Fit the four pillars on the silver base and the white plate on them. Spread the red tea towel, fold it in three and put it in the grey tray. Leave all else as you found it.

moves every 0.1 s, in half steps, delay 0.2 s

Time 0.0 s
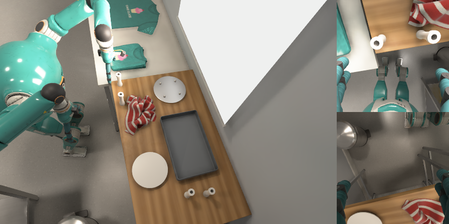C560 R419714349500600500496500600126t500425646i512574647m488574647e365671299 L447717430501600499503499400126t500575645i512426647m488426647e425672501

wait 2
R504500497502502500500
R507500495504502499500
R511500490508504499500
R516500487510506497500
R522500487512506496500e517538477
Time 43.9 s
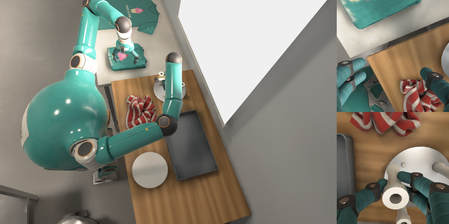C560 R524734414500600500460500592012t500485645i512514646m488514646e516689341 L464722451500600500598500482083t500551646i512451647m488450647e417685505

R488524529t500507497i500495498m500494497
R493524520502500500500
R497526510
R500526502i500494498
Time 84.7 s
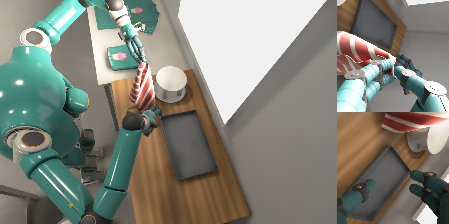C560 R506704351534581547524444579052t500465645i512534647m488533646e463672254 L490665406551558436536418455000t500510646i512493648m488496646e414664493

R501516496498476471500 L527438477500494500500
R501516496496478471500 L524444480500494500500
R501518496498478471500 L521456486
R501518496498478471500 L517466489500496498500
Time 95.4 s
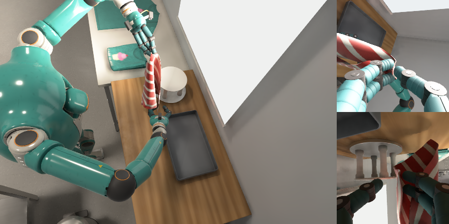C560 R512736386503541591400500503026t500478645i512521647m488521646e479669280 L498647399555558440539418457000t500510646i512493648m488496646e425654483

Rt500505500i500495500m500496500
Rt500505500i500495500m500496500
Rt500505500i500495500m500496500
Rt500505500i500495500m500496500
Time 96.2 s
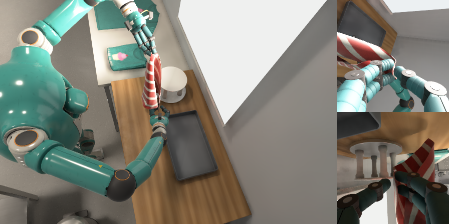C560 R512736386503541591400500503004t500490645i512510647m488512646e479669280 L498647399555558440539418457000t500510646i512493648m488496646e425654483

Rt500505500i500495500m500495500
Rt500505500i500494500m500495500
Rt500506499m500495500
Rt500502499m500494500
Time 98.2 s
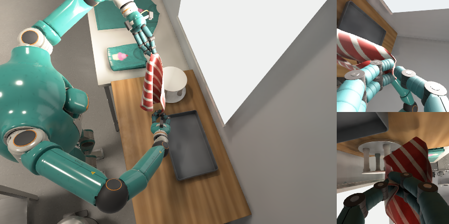C560 R514730373503541591400500503000t500495646i512502647m488506647e475663272 L498647399555558440539418457000t500510646i512493648m488496646e425654483

hold
hold
hold
hold
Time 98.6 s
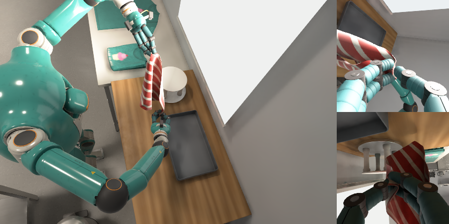C560 R514730373503541591400500503000t500495646i512502647m488506647e475663272 L498647399555558440539418457000t500510646i512493648m488496646e425654483

hold
hold
hold
hold
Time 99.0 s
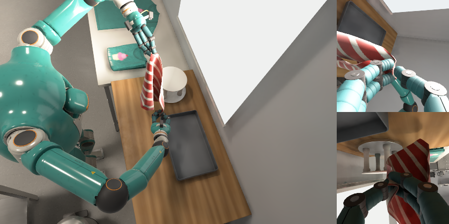C560 R514730373503541591400500503000t500495646i512502647m488506647e475663272 L498647399555558440539418457000t500510646i512493648m488496646e425654483

hold
hold
hold
hold
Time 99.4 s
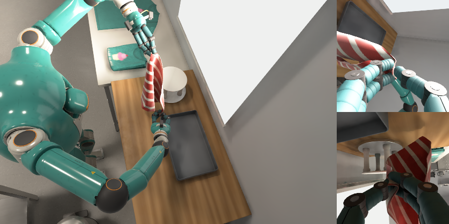C560 R514730373503541591400500503000t500495646i512502647m488506647e475663272 L498647399555558440539418457000t500510646i512493648m488496646e425654483

hold
hold
hold
hold
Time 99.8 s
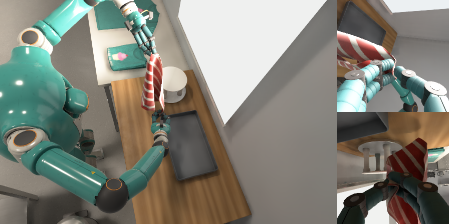C560 R514730373503541591400500503000t500495646i512502647m488506647e475663272 L498647399555558440539418457000t500510646i512493648m488496646e425654483

hold
hold
hold
hold
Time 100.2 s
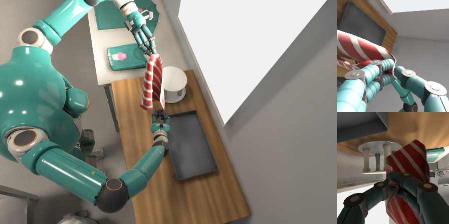C560 R514730373503541591400500503000t500495646i512502647m488506647e475663272 L498647399555558440539418457000t500510646i512493648m488496646e425654483

hold
hold
hold
hold
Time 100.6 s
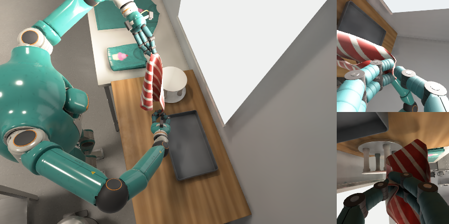C560 R514730373503541591400500503000t500495646i512502647m488506647e475663272 L498647399555558440539418457000t500510646i512493648m488496646e425654483

hold
hold
hold
R500498500500500498500 L500500502
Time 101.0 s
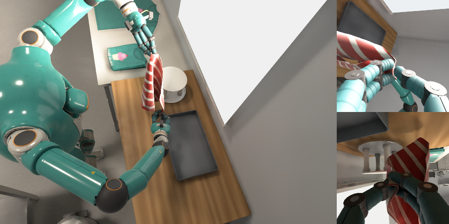C560 R514730373503541591400500503000t500495646i512502647m488506647e475663272 L498647399555558440539418457000t500510646i512493648m488496646e425654483

R502488498498502491500 L498506510503504496500
R505474495495506485500 L494514517507506493500
R506460491493508476500 L491520525510508492500
R508450489492510470500 L488524530510508490500
R511446488490510467500 L487528532513510488500
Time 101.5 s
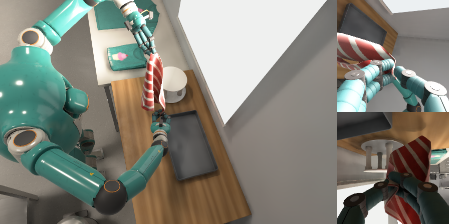C560 R515726373509542590401509506000t500496646i512502647m488506647e472659268 L497649402555558440535419453000t500510646i512493648m488496646e423655486

R513444488490512467500 L487530536515512487500
R512444490488512467500 L486530538517512485500
R510444490487512465500 L486532540517512485500
R511444488484510466500 L486532540517514487500
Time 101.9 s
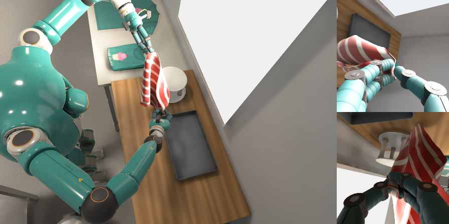C560 R517716370525544586405530512000t500496646i512502647m488506647e468655264 L495654408556558441524421444000t500510646i512493648m488496646e418659490

R511446488482510470500 L486532540517514487500e461512523
R512444490482512470500e479450504 L486532540517512487500
R512446490482512470500t500528481m500478488 L486532540517512487500
R510448490482512470500 L486534540517512487500
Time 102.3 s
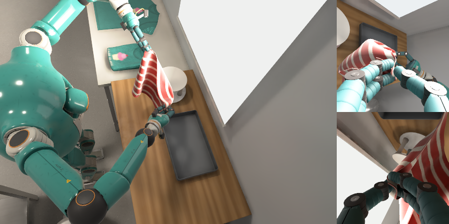C560 R521702367545546577419557513000t500498645i512501647m488505646e462643263 L492662418557560444508428431000t500510646i512493648m488496646e408663496

R510444492480512469500 L486528540515514485500
R504448499480510469500 L486532538515514487500
R499450506479510471500 L487534536517512487500
R491452513477512473500 L488536530517512487500
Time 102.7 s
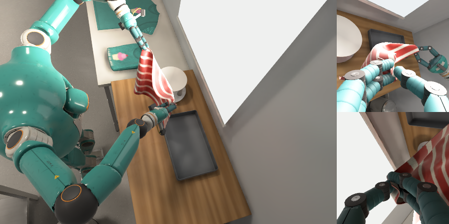C560 R523692365559544567433573511000t500498645i512500646m488505646e459636264 L489668426558560445496435424000t500510646i512493648m488496646e401665499

R484452519475514474500 L489538524517514487500
R478454526475514474500 L491542516517514489500
R476454528475514474500e494452560 L494544509517512489500
R476456530472514478500t500526482e494456560 L496548501517512487500
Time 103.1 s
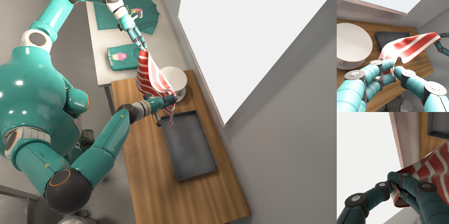C560 R521679368575540553453588500000t500498645i512500646m488505647e456623275 L486677433559561448480448417000t500510646i512493648m488496646e392668502

R476456530471514480500e495462566 L497552495519514488500
R475456532469514479500e489460573 L497554493519514488500
R475452532469514479500e487464573 L498552491517514487500
R476454530469514481500e486468571 L497552493517514489500
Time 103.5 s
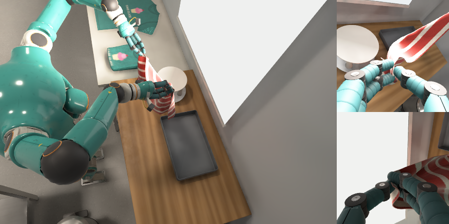C560 R516669374586536537467593485000t500498645i512500646m488506647e454614289 L485688433560563450468462413000t500509646i512493648m488496646e390672503

R476454530471514482500e486474569 L498550491517514487500
R478456530471516484500e488480571 L498554491517512487500
R478460530468518485500e485482573 L497556493517512489500
R476452530468516485500e479484571 L497546493517514489500
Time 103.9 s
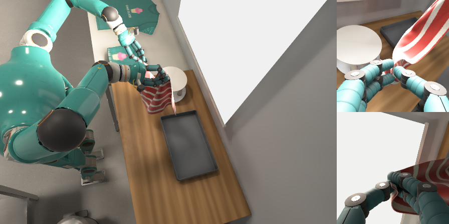C560 R512659380593530522477592469000t500499644i512500646m488505647e452609300 L485698432561563452457475413000t500509646i512493648m488496646e390674503

R476454530470516488500e482490568 L495546493517512489500
R480458529469516490500e489498565 L497544493514510491500
R480458527471516490500e488500561 L499536496512510492500t500470481i500526485
R485470522477512491500e488500547 L499530496509508494500t500481489i500515491m500509494
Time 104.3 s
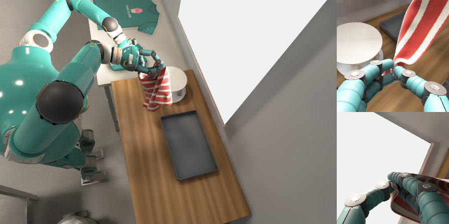C560 R507650386597524504481585451000t500499644i512500646m488505647e449606315 L484709430562564454447490416000t500509646i512493648m488496646e390679503

R489482514485508493500 L499524496507506495500t500505498i500492498m500488500
R493488507 L500508498t500523500i500476499m500474501
L498504500t500527500i500473499m500471501
L498504508i500478500m500478500
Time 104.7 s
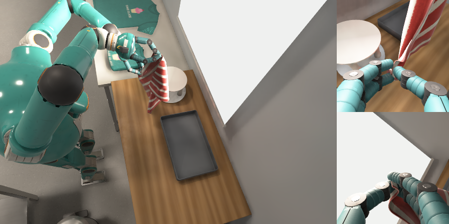C560 R503642390598517491481576438000t500499644i512500646m488505647e445606326 L484716429562564455442500419001t500510644i512491646m488491645e390682503

R502500500498500500500 L497506514t500509500i500490500m500490500
L496506518t500502500i500497500
L494506517
L494506517502500500500t500499500
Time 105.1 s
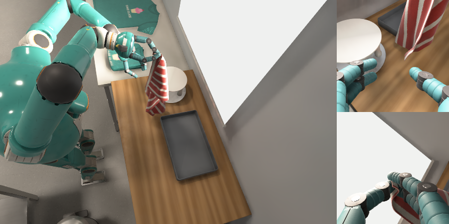C560 R503642390598517491481576438000t500499644i512500646m488505647e446606326 L484717431562564455442500419050t500535645i512467646m488467646e389681504

L497508516m500501500
L497508516
L497506516
L498502512
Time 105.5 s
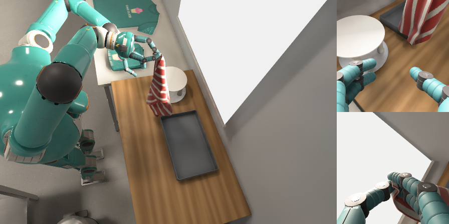C560 R503642390598517491481576438000t500499644i512500646m488505647e445606326 L483719434562564456442500419050t500534646i512467647m488466647e386680504

L499502504
hold
hold
hold
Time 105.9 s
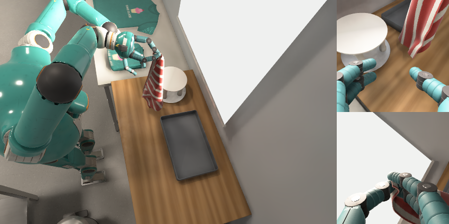C560 R503642390598517491481576438000t500499644i512500646m488505647e445606326 L483719437562564456442500419050t500534646i512467647m488467647e384679504

hold
hold
hold
hold
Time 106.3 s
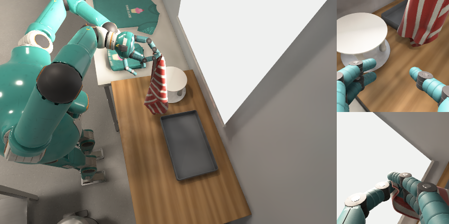C560 R503642390598517491481576438000t500499644i512500646m488505647e445606326 L483720437562565456442500419050t500534646i512467647m488467647e384679504

hold
hold
hold
hold
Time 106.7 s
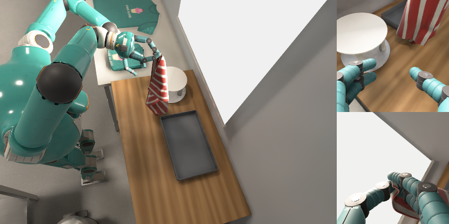C560 R503642390598517491481576438000t500499644i512500646m488505647e445606326 L483720437562565456442500419050t500534646i512467647m488467647e384679504

hold
hold
hold
hold
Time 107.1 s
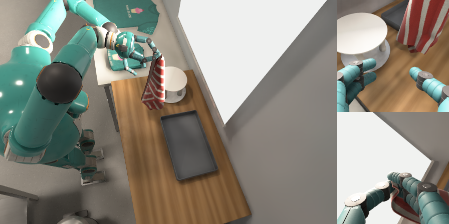C560 R503642390598517491481576438000t500499644i512500646m488505647e445606326 L483720437562564456442500419050t500534646i512467647m488467647e384679504

hold
hold
hold
hold
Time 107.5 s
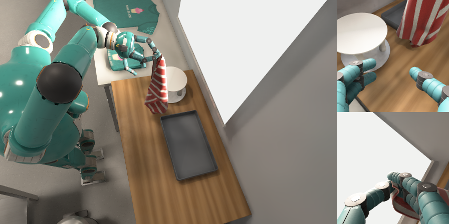C560 R503642390598517491481576438000t500499644i512500646m488505647e445606326 L483720437562564456442500419050t500534646i512467647m488467647e384679504

hold
hold
hold
hold
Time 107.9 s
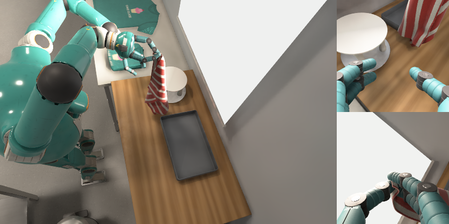C560 R503642390598517491481576438000t500499644i512500646m488505647e445606326 L483720437562564456442500419050t500534646i512467647m488467647e384679504

hold
hold
hold
hold
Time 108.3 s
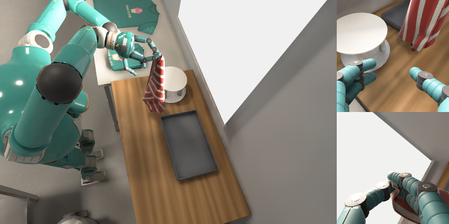C560 R503642390598517491481576438000t500499644i512500646m488505647e445606326 L483720437562564456442500419050t500534646i512467647m488467647e384679504

hold
hold
hold
hold
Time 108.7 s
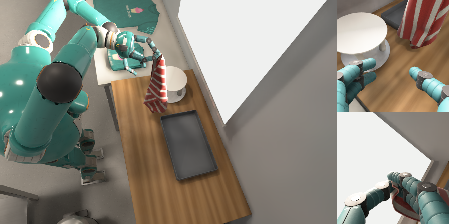C560 R503642390598517491481576438000t500499644i512500646m488505647e445606326 L483720437562564456442500419050t500534646i512467647m488467647e384679504

hold
hold
hold
hold
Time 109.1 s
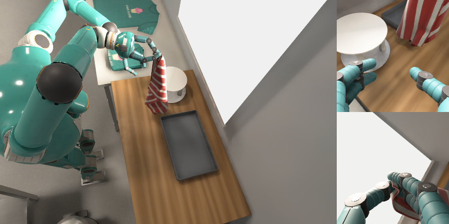C560 R503642390598517491481576438000t500499644i512500646m488505647e445606326 L483720437562565456442500419050t500534646i512467647m488467647e384679504

hold
hold
hold
hold
